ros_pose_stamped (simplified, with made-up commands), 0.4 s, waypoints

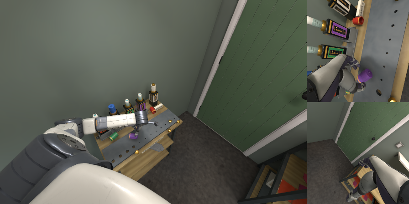R 427 -456 392, 0 0 -100, 100 0 0, 96, tips 15 -12 123, 21 106 124, 4 106 125, -13 107 122, -28 104 102. L 401 363 84, -40 13 -91, -77 -58 26, 51, tips 15 -14 125, 24 -79 126, 7 -80 125, -10 -40 66, -21 -39 59. Base. Head 32 44. Camera 120 44 765, 61 38 -69, 53 -85 0
right_pose: {position: {x: 0.4274, y: -0.4557, z: 0.3917}, orientation: {x: -0.707, y: -0.707, z: 0.000, w: 0.000}}
right_gripper: {position: 0.0960}
right_thumb: {thumb_x: 0.0149, thumb_y: -0.0120, thumb_z: 0.1231}
right_index: {index_x: 0.0211, index_y: 0.1056, index_z: 0.1242}
right_middle: {middle_x: 0.0039, middle_y: 0.1063, middle_z: 0.1253}
right_ring: {ring_x: -0.0125, ring_y: 0.1067, ring_z: 0.1216}
right_little: {little_x: -0.0281, little_y: 0.1044, little_z: 0.1022}
left_pose: {position: {x: 0.4008, y: 0.3631, z: 0.0841}, orientation: {x: 0.863, y: -0.457, z: -0.213, w: 0.038}}
left_gripper: {position: 0.0509}
left_thumb: {thumb_x: 0.0153, thumb_y: -0.0136, thumb_z: 0.1248}
left_index: {index_x: 0.0241, index_y: -0.0793, index_z: 0.1255}
left_middle: {middle_x: 0.0068, middle_y: -0.0796, middle_z: 0.1249}
left_ring: {ring_x: -0.0097, ring_y: -0.0400, ring_z: 0.0658}
left_little: {little_x: -0.0214, little_y: -0.0392, little_z: 0.0594}
base: {forward: 0.0000, left: 0.0000, turn_left: 0.000}
head: {pan: 0.559, tilt: 0.768}

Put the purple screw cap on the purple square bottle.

right_pose: {position: {x: 0.4272, y: -0.4559, z: 0.3917}, orientation: {x: -0.707, y: -0.707, z: 0.000, w: 0.000}}
left_pose: {position: {x: 0.3916, y: 0.3658, z: 0.0404}, orientation: {x: 0.846, y: -0.487, z: -0.214, w: 0.031}}
left_thumb: {thumb_x: 0.0154, thumb_y: -0.0131, thumb_z: 0.1244}
left_index: {index_x: 0.0241, index_y: -0.0794, index_z: 0.1252}
left_middle: {middle_x: 0.0068, middle_y: -0.0797, middle_z: 0.1249}
left_ring: {ring_x: -0.0097, ring_y: -0.0400, ring_z: 0.0656}
left_little: {little_x: -0.0212, little_y: -0.0392, little_z: 0.0595}
base: {forward: 0.0000, left: 0.0001, turn_left: 0.000}
